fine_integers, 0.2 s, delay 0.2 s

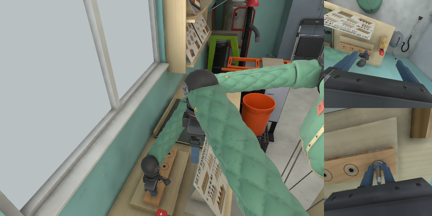R 837 217 90, 0 1 -100, 1 100 1, 26. L 619 318 584, 0 0 -100, 0 100 0, 110. Base. Camera 581 770 1058, 25 -77 -59, -96 -26 -6
83680,21692,8994,169,31378,113,2622,61880,31751,58387,13,-31395,-12,11000,0,0,0

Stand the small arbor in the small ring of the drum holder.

83734,21769,9764,167,31393,100,2622,61913,31767,58363,13,-31383,-32,11000,6,6,2
